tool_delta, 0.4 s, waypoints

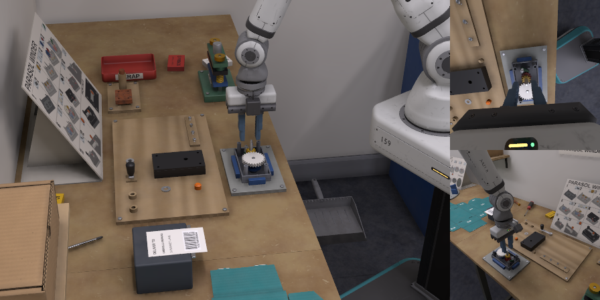R 63 937 1518, 0 100 0, 99 0 12, 26. Base. Camera 1020, 0 54 84, 100 0 0

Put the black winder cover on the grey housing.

R499430475500500566552 B500500500
